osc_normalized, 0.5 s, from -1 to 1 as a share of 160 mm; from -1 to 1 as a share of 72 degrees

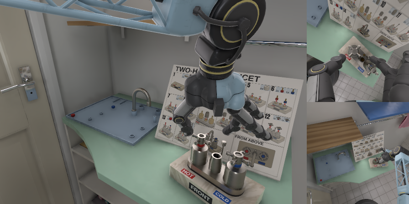R 647 -256 1000, 35 12 -93, 52 -85 8, 71, tips 0 -48 176, 30 124 157, 0 46 178, -30 122 159. Camera 249 -393 1250, 72 56 -40, 61 -79 -1

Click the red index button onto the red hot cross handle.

[0.043, 0.538, -0.053, -0.055, 0.053, -0.014, -0.49, 0.000, -0.109, 0.001, 0.000, 0.000, 0.000, 0.000, 0.108, 0.001, 0.000, 0.000, 0.000]
